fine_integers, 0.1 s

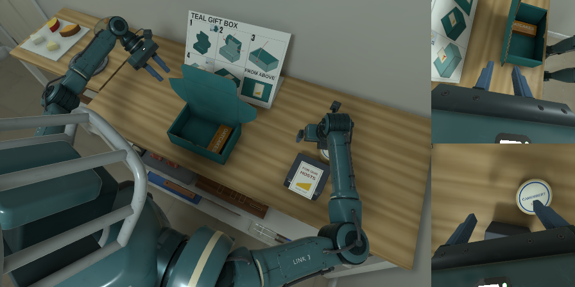R 589 -358 963, 29 9 -95, 26 -97 -1, 110. L 597 231 1069, -3 -65 -76, -100 6 -1, 36. Base. Camera 55 -288 1778, 42 27 -87, 41 -91 -8
58862,-35789,96277,-30297,-3996,-4722,11000,59705,23106,106895,17457,-18635,6617,3609,0,0,0

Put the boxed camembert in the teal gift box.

59763,-41317,95072,-30176,-4677,-4944,11000,59698,23102,106921,17443,-18658,6627,3609,1,-15,-1
